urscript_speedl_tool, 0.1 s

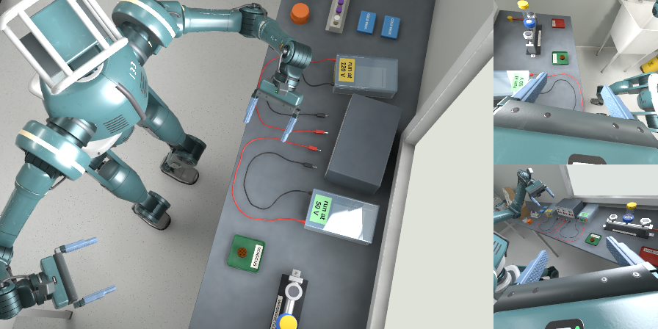R -364 1164 134, 82 41 40, 42 6 -91, 110. L 25 1241 506, -38 61 -70, -87 4 50, 103. Base. Camera 2374, -2 95 31, 100 2 0

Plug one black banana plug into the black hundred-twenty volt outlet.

speedl(in_tool([0.000, 0.000, 0.000, 0.00, 0.00, 0.00]), a=5) # right
rq_move(0) # right
speedl(in_tool([-0.064, -0.070, 0.013, 0.34, -0.07, -0.38]), a=5) # left
rq_move(98) # left
set_base([0.000, 0.000, 0.00])
